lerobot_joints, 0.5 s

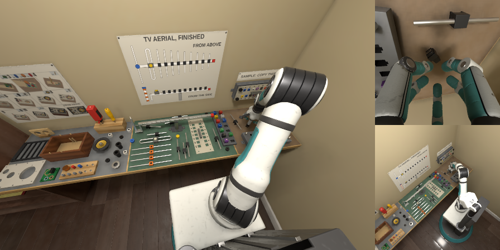R joints 42 29 105 -6 24 14, 516 -419 86, 25 -28 -93, 58 -73 37, 36, tips 0 -26 147, 24 -8 146, 15 21 147, -15 21 146, -24 -8 146. Torso joints 665. Base. Camera 17 167 758, 63 -14 -77, -23 -97 0
{"j1.pos": 41.7, "j2.pos": 29.1, "j3.pos": 104.8, "j4.pos": -5.6, "j5.pos": 24.2, "j6.pos": 14.3, "grip.pos": 22, "thumb_x.pos": 0.0, "thumb_y.pos": -25.9, "thumb_z.pos": 146.5, "index_x.pos": 24.3, "index_y.pos": -8.0, "index_z.pos": 146.4, "middle_x.pos": 15.0, "middle_y.pos": 20.8, "middle_z.pos": 146.7, "ring_x.pos": -15.2, "ring_y.pos": 20.8, "ring_z.pos": 146.4, "little_x.pos": -24.2, "little_y.pos": -7.9, "little_z.pos": 146.3, "t1.pos": 665.4, "forward.pos": 0.0, "left.pos": 0.0, "turn_left.pos": 0.0}

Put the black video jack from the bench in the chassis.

{"j1.pos": 41.6, "j2.pos": 30.6, "j3.pos": 105.9, "j4.pos": -6.8, "j5.pos": 20.8, "j6.pos": 11.7, "grip.pos": 23, "thumb_x.pos": 0.0, "thumb_y.pos": -26.5, "thumb_z.pos": 146.6, "index_x.pos": 24.3, "index_y.pos": -8.5, "index_z.pos": 146.3, "middle_x.pos": 14.8, "middle_y.pos": 20.7, "middle_z.pos": 146.7, "ring_x.pos": -15.5, "ring_y.pos": 21.1, "ring_z.pos": 146.6, "little_x.pos": -24.8, "little_y.pos": -7.9, "little_z.pos": 146.2, "t1.pos": 665.4, "forward.pos": 0.0, "left.pos": 0.1, "turn_left.pos": 0.0}
